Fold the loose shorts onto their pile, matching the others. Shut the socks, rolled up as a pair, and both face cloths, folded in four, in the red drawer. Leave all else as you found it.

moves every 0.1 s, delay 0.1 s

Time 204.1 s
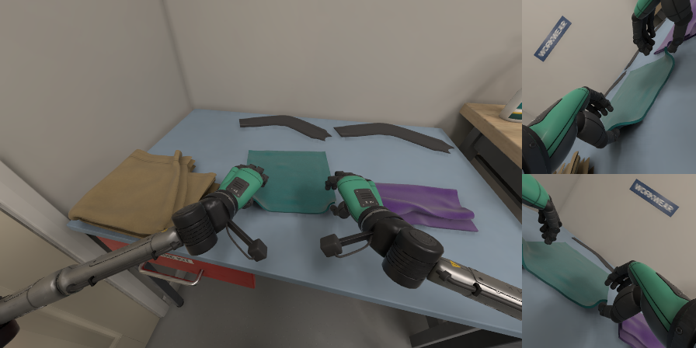C542 R540593331491582557495442582036t515521624i521572625m504572625r487572622l473574609e617565235 L493593338509581558448553433036t515479624i521428625m504428626r488428621l472426609e397578262 E508530

L500499500
hold
hold
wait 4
R498499488t500496501i500505500m500505500r500505500l500505500 L498499490t500504500i500495500m500495500r500495500l500495500
R497498477 L496498481500501500500
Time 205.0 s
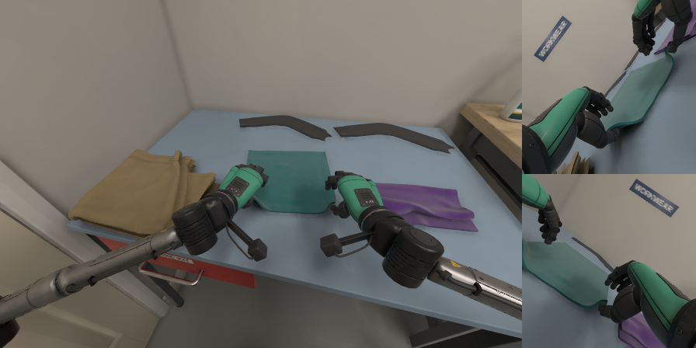C542 R540593331491582557495442582036t515521624i521572625m504572625r487572622l473574609e618565235 L493593338509581558448553433036t515479624i521428625m504428626r488428621l472426609e396578262 E508530

R497496476i500504500 L495496480t500504500
R498494484499500500500m500501500 L496494487499500500500
R500489495495500501500 L499488496495500501500
R501481503492500502500 L501481502492500502500
R502474507490500502500e503484514 L501474505490500503500
